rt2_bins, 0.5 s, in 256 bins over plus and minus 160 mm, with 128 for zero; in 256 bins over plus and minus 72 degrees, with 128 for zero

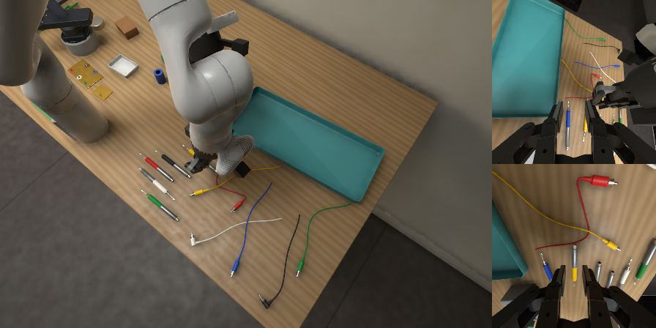R 391 -494 74, -14 15 -98, -72 -69 0, 26. L 443 -394 150, 23 -59 -77, -55 -73 39, 34. Camera 456 -775 654, 3 40 -92, 99 -12 -2

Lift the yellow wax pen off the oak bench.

0 128 128 128 128 128 128 178 167 117 124 121 126 157 154
